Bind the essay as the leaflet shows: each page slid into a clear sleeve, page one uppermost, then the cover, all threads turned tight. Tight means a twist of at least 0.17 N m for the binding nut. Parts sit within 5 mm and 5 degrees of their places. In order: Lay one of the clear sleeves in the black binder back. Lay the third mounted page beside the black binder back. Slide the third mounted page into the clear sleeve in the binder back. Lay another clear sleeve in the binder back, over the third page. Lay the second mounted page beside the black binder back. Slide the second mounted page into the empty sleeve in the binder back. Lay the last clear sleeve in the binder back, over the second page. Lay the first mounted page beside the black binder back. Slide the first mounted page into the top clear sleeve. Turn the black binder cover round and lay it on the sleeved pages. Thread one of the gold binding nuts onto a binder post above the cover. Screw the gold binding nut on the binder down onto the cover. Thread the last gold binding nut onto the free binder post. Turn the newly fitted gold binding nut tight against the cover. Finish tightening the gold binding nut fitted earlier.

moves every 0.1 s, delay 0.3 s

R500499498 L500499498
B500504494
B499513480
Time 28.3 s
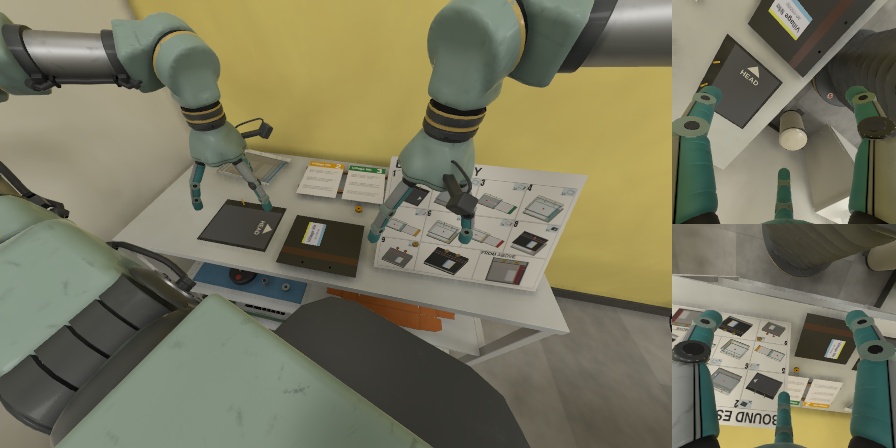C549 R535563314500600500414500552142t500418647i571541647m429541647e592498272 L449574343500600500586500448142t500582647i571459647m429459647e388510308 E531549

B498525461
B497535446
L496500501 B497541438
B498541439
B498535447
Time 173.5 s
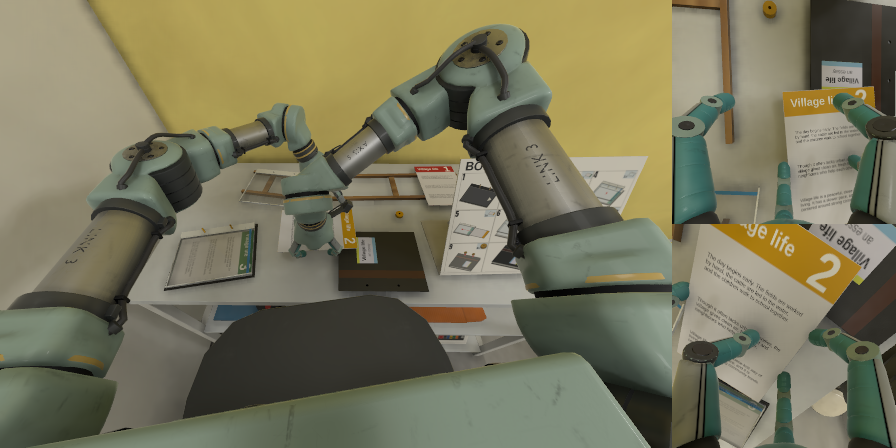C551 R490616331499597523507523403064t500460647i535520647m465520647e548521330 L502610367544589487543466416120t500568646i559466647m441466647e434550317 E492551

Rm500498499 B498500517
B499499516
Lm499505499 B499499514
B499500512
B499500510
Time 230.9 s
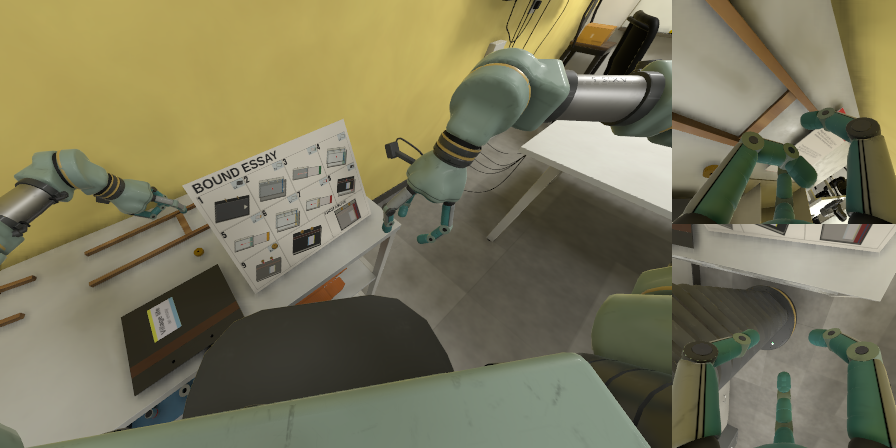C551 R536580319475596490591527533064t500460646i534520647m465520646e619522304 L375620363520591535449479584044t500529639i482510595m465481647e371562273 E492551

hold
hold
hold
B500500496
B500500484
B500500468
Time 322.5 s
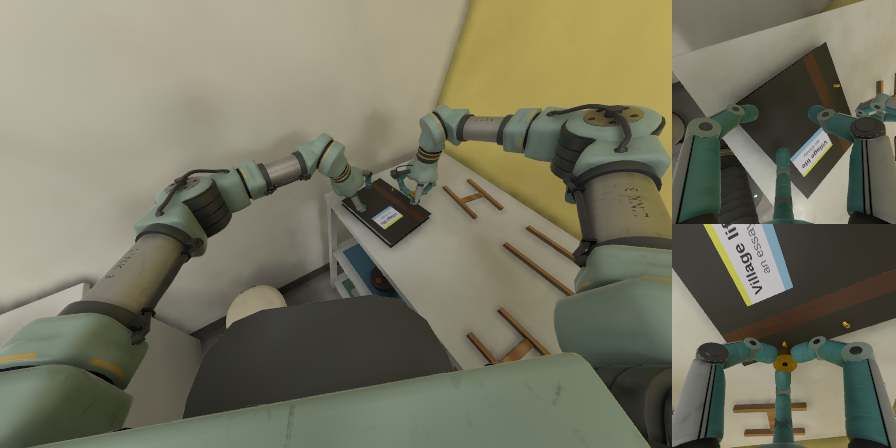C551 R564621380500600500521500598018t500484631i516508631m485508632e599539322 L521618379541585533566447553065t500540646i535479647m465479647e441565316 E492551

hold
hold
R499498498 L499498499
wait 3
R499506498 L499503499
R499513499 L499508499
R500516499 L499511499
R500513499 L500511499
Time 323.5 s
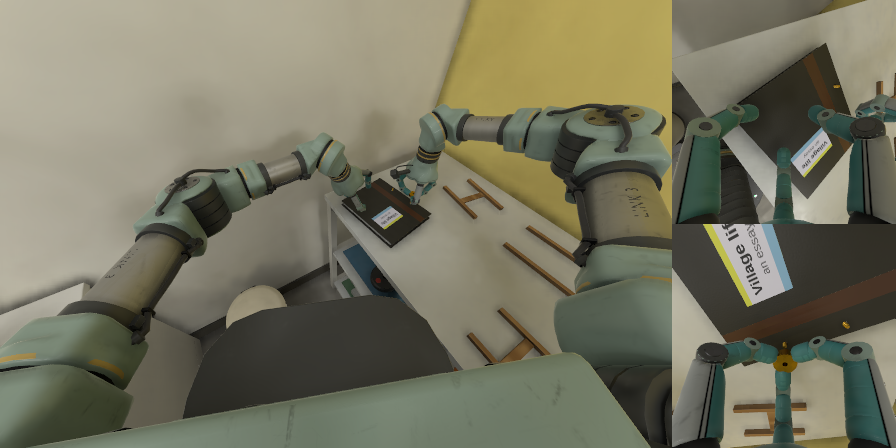C551 R564621380500600500521500598018t500484631i516508631m485508632e599539322 L521618379541585533566447553064t500540646i535479647m465480647e441565316 E492551

R500510499 L500509498
R499507499 L500508498
hold
Rt500508495i487493491m513495491 L499505498i499499500
Rt500510494i485491489m515493489 Li499498500
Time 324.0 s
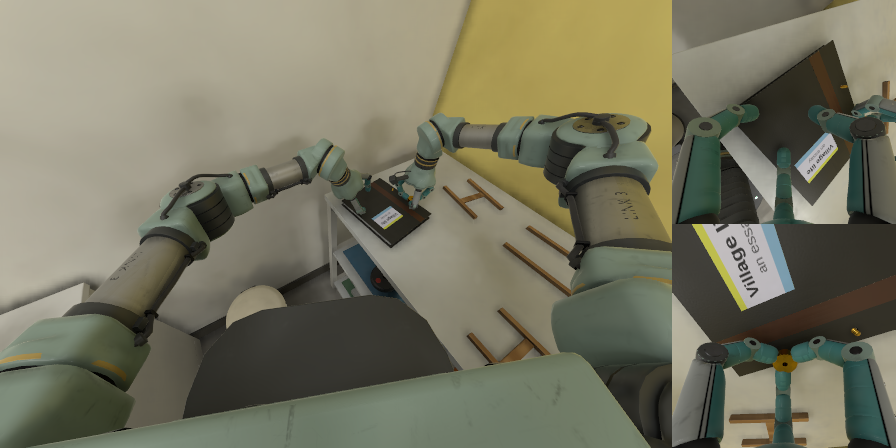C551 R564627380500600500522500598018t500484631i516508631m485508632e598543322 L521622380541585533566447553064t500540646i535480647m465480647e442567315 E492551

Rt500511493i483490487m517492488 Li499497500
Rt500512493i482490486 L500504499m499497501
Ri481490486m517492489 Li499496501
R499498498t500513492i481490485 L500501499i499495501m499496501
R499489499 L500495499m499496502
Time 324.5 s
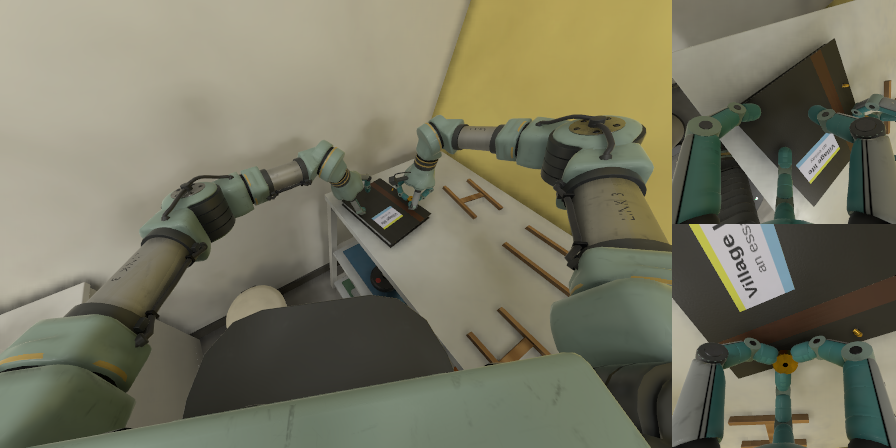C551 R564627380500600500522500598017t500484630i516508631m485507630e598543323 L521623380541585533566447553062t500540646i535482646m466482646e442568316 E492551

R499481499t500511492i482489486 L500490498i499495501m499496502
R499478499t500511493i483490487m517493489 L499485498m499496501
R500480498 L499484498500500500500i500499500m500498500
Rt500510494i483490488m516493490 Li501502500m500501499
Rt500507496i487493492m511495494 Lm500502499
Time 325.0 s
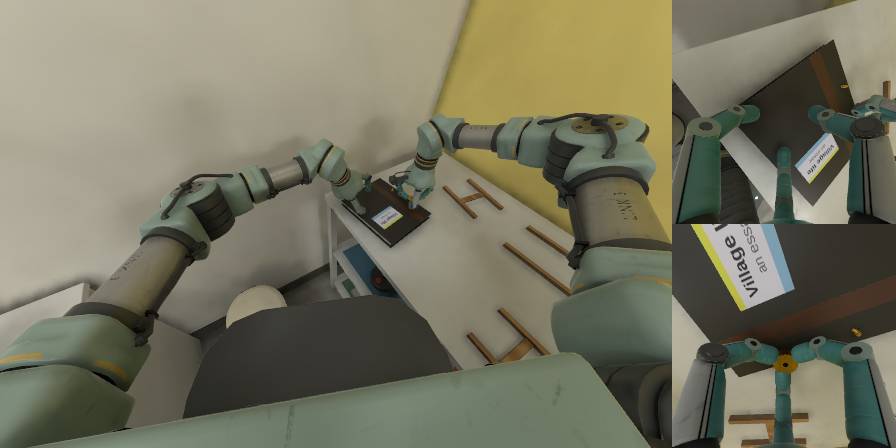C551 R564626380500600500521500598017t500485630i516508631m485507631e598542322 L521622380541585533566447553064t500540646i534479647m465480647e442567315 E492551

Rt500506497i488494493m510496495
R499498499 Li500501500m500501500
Rm510496494
R498499499t500506496i489494492m509496494 L499499498
R498506499m509497494 L499503498
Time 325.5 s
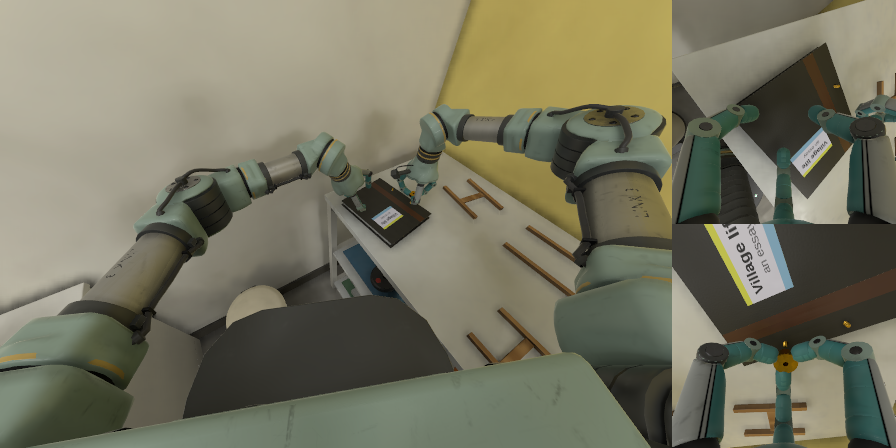C551 R564621380500600500521500598018t500485631i516508631m485508632e599539322 L521618380541585533566447553064t500540646i535479647m465479647e441565316 E492551

R497513499t500505497i489494493 L499508498
R498516499 L499511499
R498513499 L499510499
R499509499t500506496i489494492m510496494 L499509498
R499506499 L499507498
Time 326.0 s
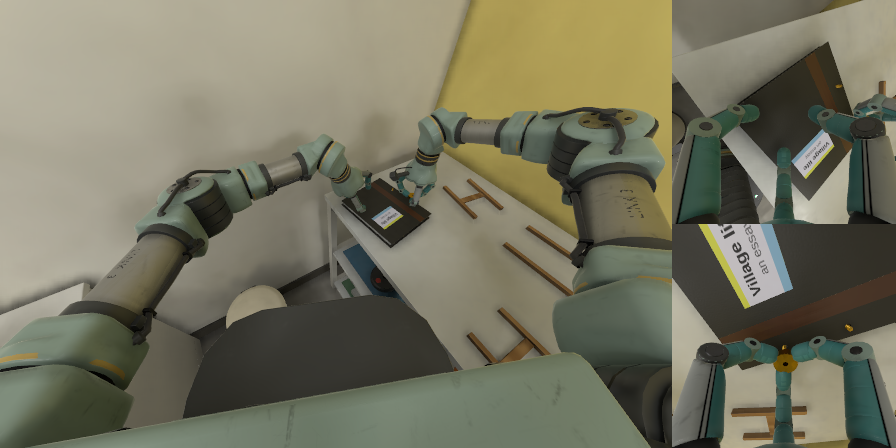C551 R564624380500600500521500598018t500484631i516508631m485508632e598541322 L521620380541585533566447553064t500540646i535480647m465480647e442565316 E492551

R499504498t500507496i488493492 L499506498
Rt500509495i485492490m513494492
Rt501511493i482490487m516492489
Rt501512493i481489486 L500504499i499497500
Rm516492489 Li499496500m500496501
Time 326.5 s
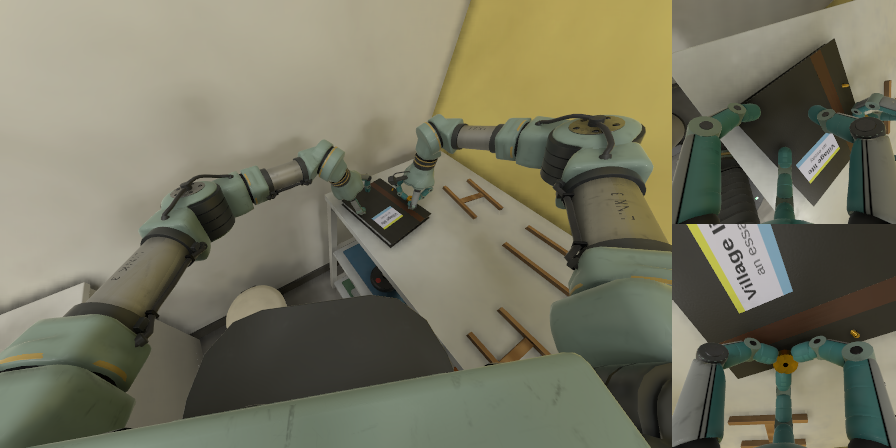C551 R564627381500600501522499598018t500485630i516508631m485508631e597543323 L521623380541585533566447553063t500540646i535482646m466482646e442568316 E492551

hold
R500499498 L500500499i499495501m500495501
R500492498 L500495499
R500486498 L500489499i499495501m500495501
R500480498 L499485498
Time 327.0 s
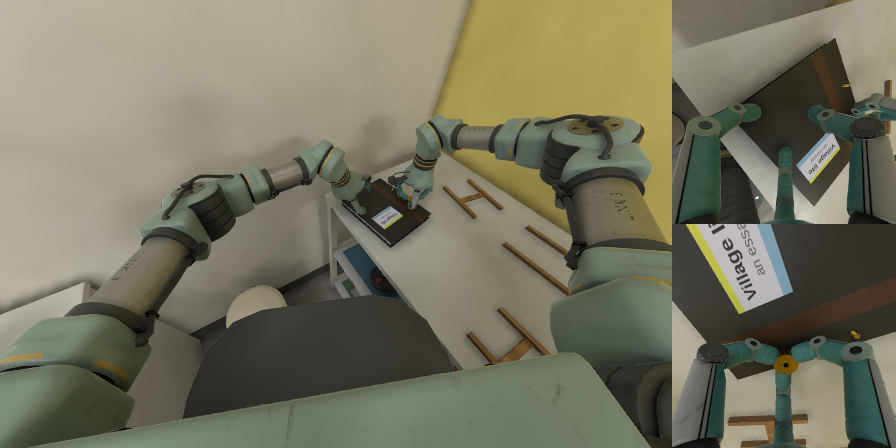C551 R564627381500600500522500598017t500485630i516508631m485508630e597543323 L521623380541585533566447553062t500540646i535482646m466482646e442568316 E492551

R499480498t501508495i485492490m512495494 L499484497
Rt501506496i488493492m510497495 Li501502500m500502500
Ri487493491
Rm510496494 L499497499
hold
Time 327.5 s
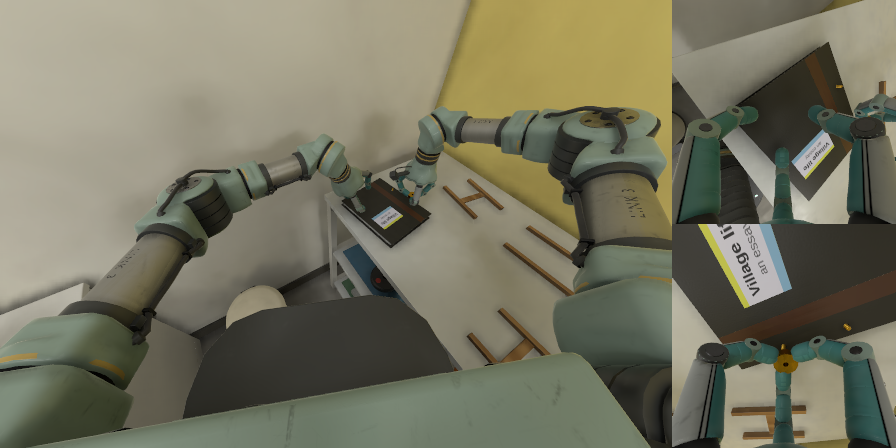C551 R564622380500600500521500598017t500485631i516508631m485508631e598540322 L521619379541585533566448553065t500540646i534477647m466477647e441565316 E492551

hold
R501506499500500501500 L499503499
R502513499 L499508499
R503516499 L499511499
R501513499 L500511499
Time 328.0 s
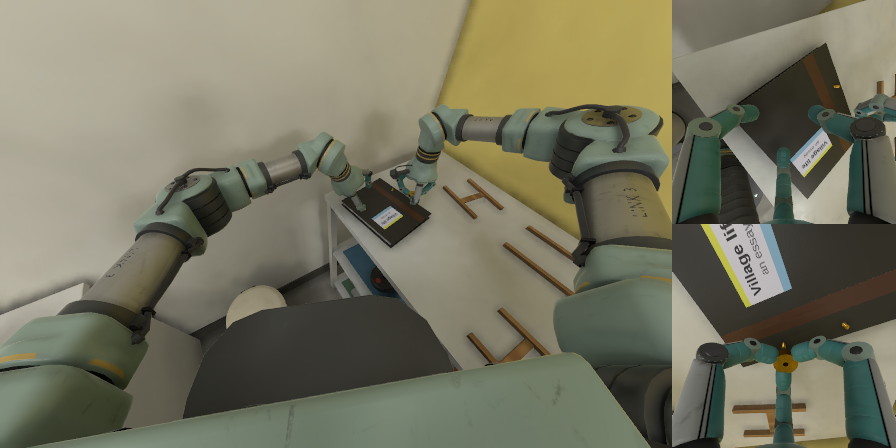C551 R564621380500600500521500598018t500484631i516508631m485508631e598540322 L521618379541585533566447553064t500540646i535479647m466479647e441565316 E492551

R500509499 L500509499
R499506499 L499508498
R499504498 L499506498
Rt501508496i485492490m512495493
Rt501510494i483491487m515493490 Lm499498500
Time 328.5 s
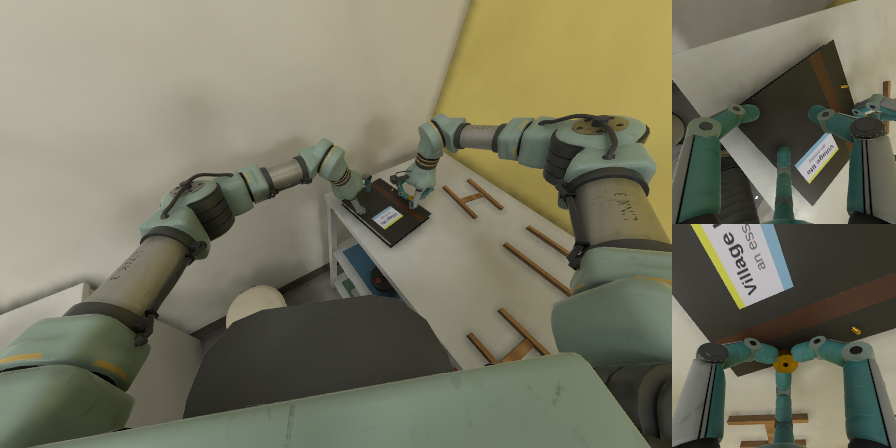C551 R565627380499600500521500598018t500485630i516508631m485508631e598543322 L521622380541585533566447553063t500540646i535480647m466480647e442567315 E492551

Rt501511493i481489485m517492488
Rt501511493 Li499497500m499497500
Rt501511493 Li499496501m499496501
R499499498t501512493i480489485m518491488 L500501499500500499500
R499492498t501512493 L500495499i500495501m500495501
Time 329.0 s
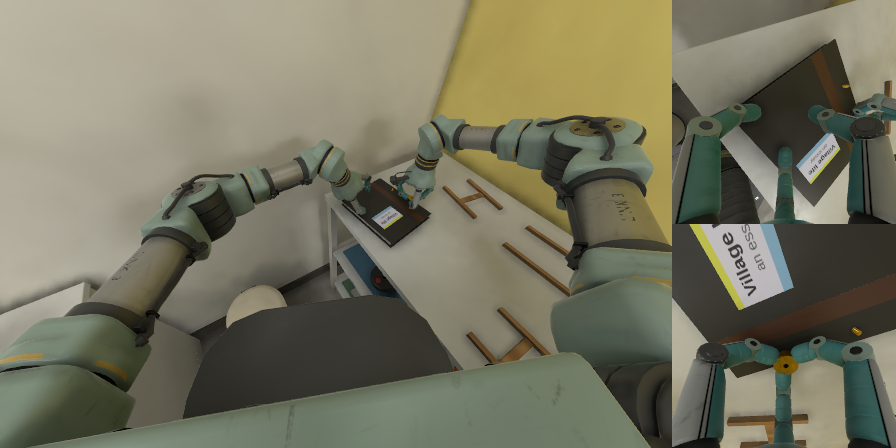C551 R565627381499600500521500598017t500485630i516508630m485508630e598544323 L521623380541585533566447553062t500540646i535482646m465482646e443568316 E492551

R499485498t501512493i480488484 L500490499
R499479498t501511494i482489486m516493489 L499485498i500495501m500496501
R499480498t501507496i487492491m512496493 L499484497i500498500
Ri487493492m511496494 Li500501500m500502500
R499493498t501507496m510496494 L499493498i501503500
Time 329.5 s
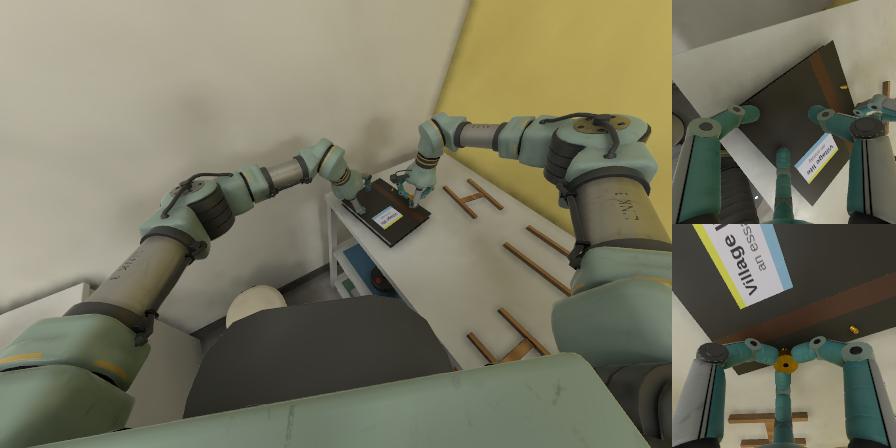C551 R564625380499600500521500598017t500485630i516508630m485507631e598543322 L521621380541585533566447553064t500540646i534479647m466478647e442567315 E492551

Rm510496494
Rt501506496
hold
R499499498m510496494 L499499498
R498505498500500499500 L499503498
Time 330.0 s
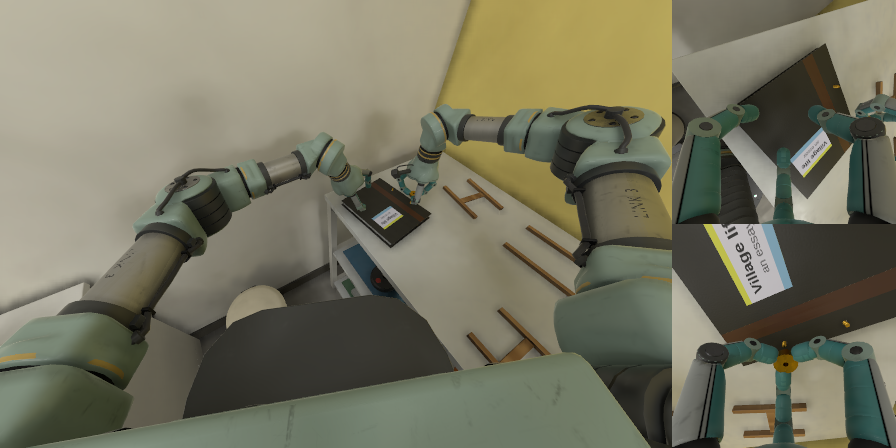C551 R564621380499600500521500598017t500485631i516508631m485508631e599540322 L521618380542585533566447553064t500540646i535480647m465479647e441565316 E492551

R498512499 L499508498
R498515499 L500511499
R499514499 L500511499
R499510499 L500510499
R499507499 L499508498
hold
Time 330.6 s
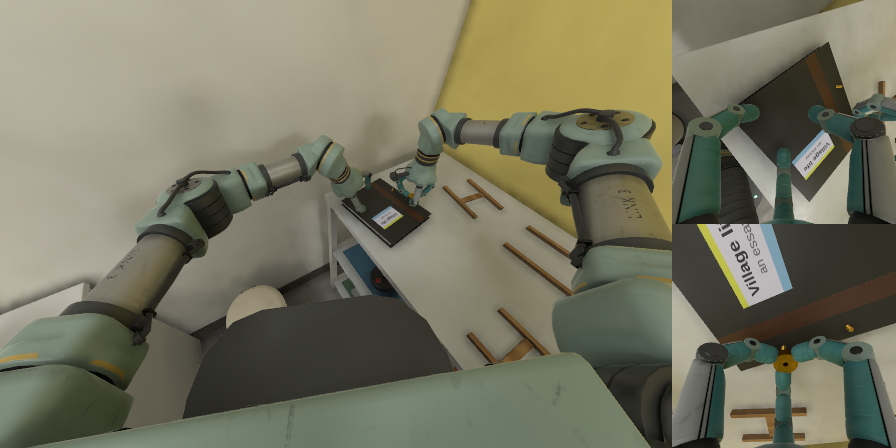C551 R564624380500600500521500598018t500484631i516508631m485508631e598542322 L521620380542585533566447553064t500540646i535480647m465479647e442566316 E492551

Rt501508496i485492490m512495493 L499505498i499498500
Rt501510494i483490487m514494490
Rt501511494i481489485m516493489 Li499496500
Rt501511493 L500504499500499500500m500497501
R499502498t501511493i480489485m516493489 Li499495500m500496501
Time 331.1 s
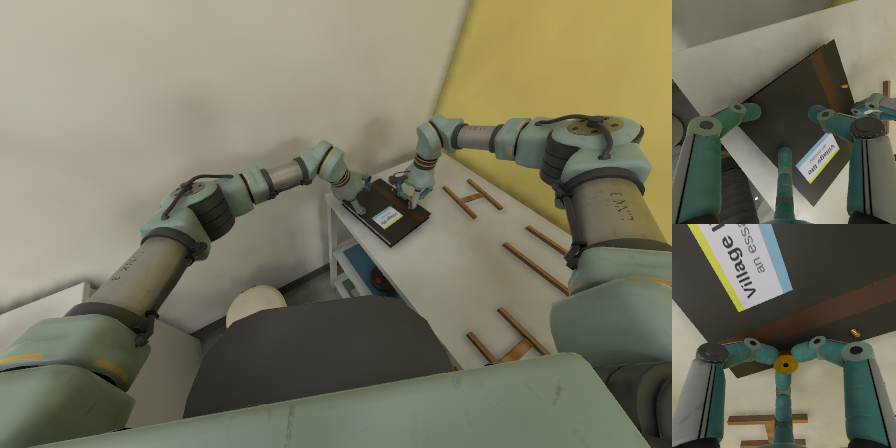C551 R564627381500600500522500598017t500485630i516508631m485508631e597543323 L521623380542585533566447553062t500540646i535483646m466482646e442568316 E492551

Rt501512493 Li499494501
Rt501512493i480489484 Lm499495501
R499498498t501512493m517492489 L500501499i499494501
R500491499t501511493 L500495498i499493501m499494501
R500485499 L500490498
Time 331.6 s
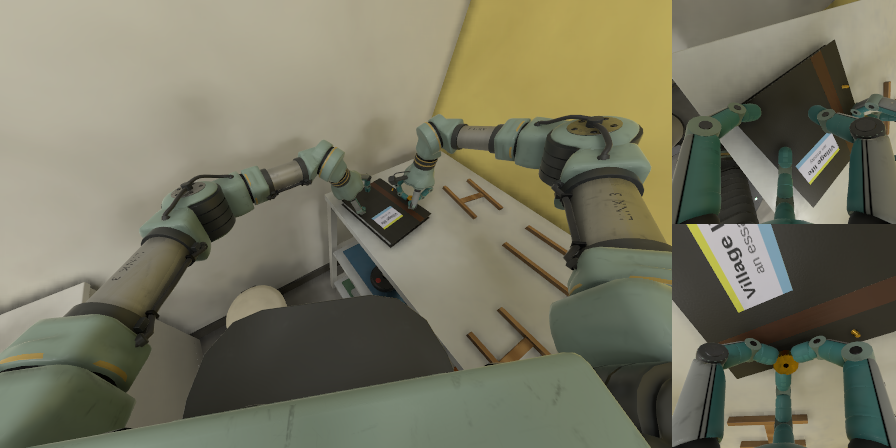C551 R564627381500600500522500598017t500485630i516508630m485508630e597544323 L521623380541585533566447553062t500540646i535482646m466482646e442568316 E492551

R500479499t501510494i482490487m515494490 L499485498500500500500m499495501
R499480498t501506497i487493492m510496494 L499485498
Rt501506497 L499488497i501502500m500502500
Rt501507496i486492490 Li501504500m500503500
Rt501507496m510497495
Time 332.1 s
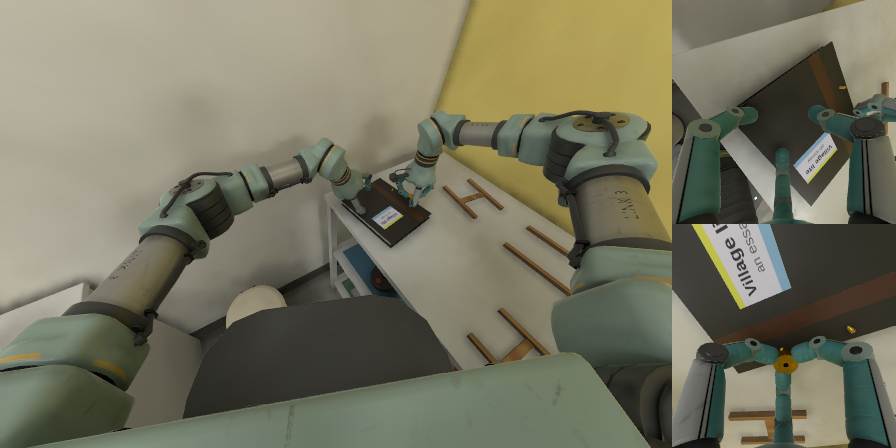C551 R564624380500600500521500598017t500485630i516508630m485508631e598541322 L521621380541585533566447553066t500540646i533476647m465477647e442566315 E492551

hold
hold
R499506497t501506496i487493491 L499503499
R500513495t501506496 L499508499500501500500
R500516495t501506496m509497494 L499511499
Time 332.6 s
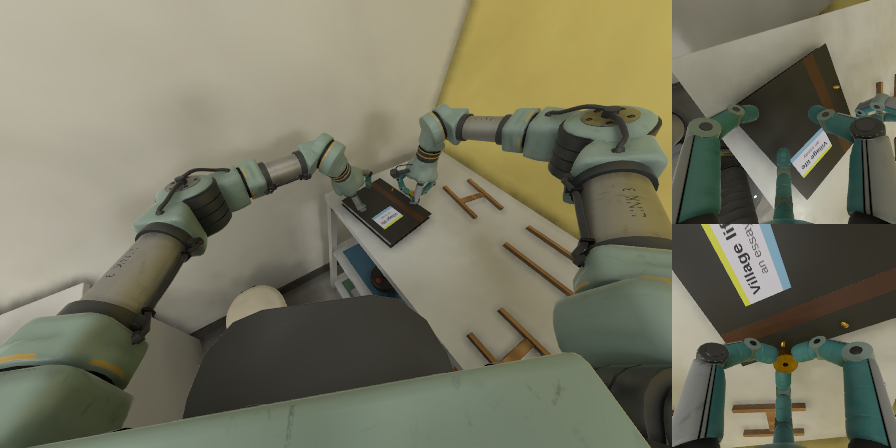C551 R564621380500600500521500598018t500485631i516508631m485508631e598540322 L521618380541585533566447553065t500540646i535479647m465479647e441565316 E492551

R500514497 L499510499
R500510498 L499509499
R499506498 L499508498
R499503498 L499506498m501500500
Rt501507496i486492490m511496494
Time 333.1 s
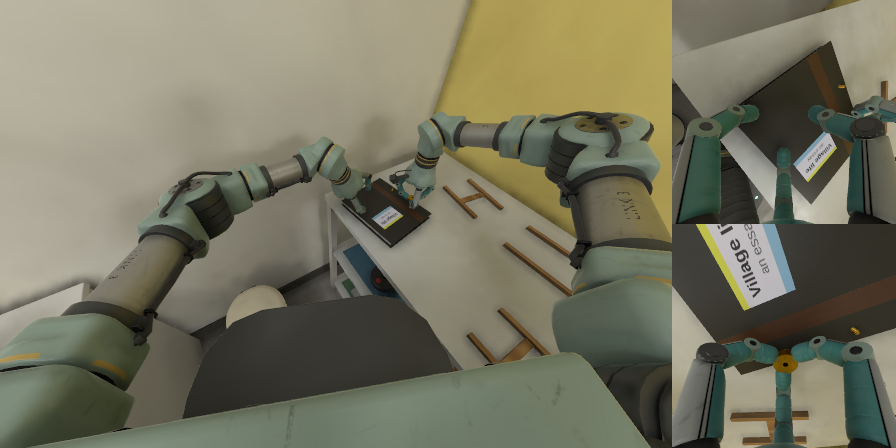C551 R564626379500600500521500598018t500484631i516508631m485508631e598542322 L521621380541585533566447553065t500540646i535479647m465479647e442566315 E492551

Rt501508495i484491488m513495492
Rt501510494i483490487m515493491
Rt501511493i481489485m516492489 Li500497500m501497500
Rt501511493m516493489 Lm501496500
R499499499500513500500t501510494i482489486m516493490 Li500496500
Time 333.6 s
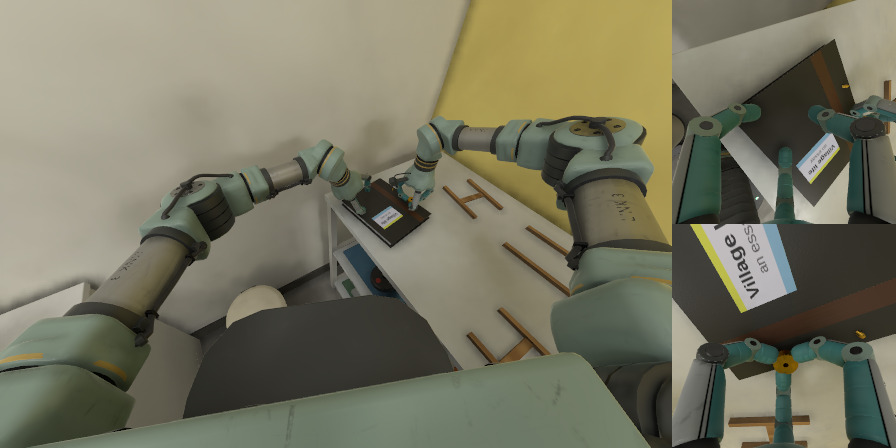C551 R564628380500600500522500598018t500485631i516509631m485508631e598544323 L521623380541585533566447553063t500540646i535482646m465482646e442567316 E492551

R500499499500536500500t501510494i483490487 Li500496501m501495501
R500499499501558500500t501508495i485491489m514495492
R500498498501571499500t501509494i484490488m515494490 Li500495501m501495501
R500498498501575499500t501509494m514494491 Lm501494501
R501498498500577500500t501509494i484491489 Li500495501
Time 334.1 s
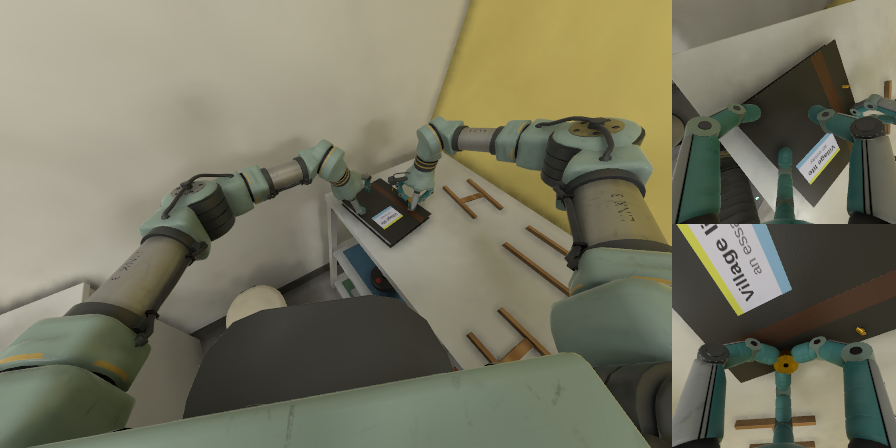C551 R564628380500600500534500594017t500485630i516509631m485508631e598544323 L521623380541585533566447553063t500540646i535482646m465482646e442567316 E492551

R501498498500577500500t501509494i484492489m513494491 Li500495502
R501497498500578500500 Li500494502m501494502
R501497498501578500500t501509494m511494492 Lm501493502
R501497498501578500500
R500498498501578500500 Lm501493501
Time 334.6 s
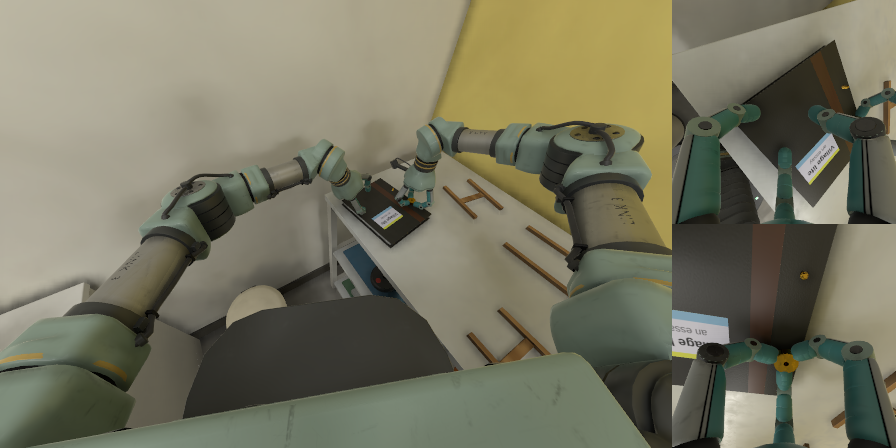C551 R564628379500600500598500520017t500485631i517507631m486508631e599546322 L521622380541585533566447553063t500540646i534481646m465481646e442567316 E492551

R500497498500578500500t501509494i482492487 Li501493501
R499497498500578500500
R499497499500577500500
R499497499500577500500
R498497500500577500500 Li501493500
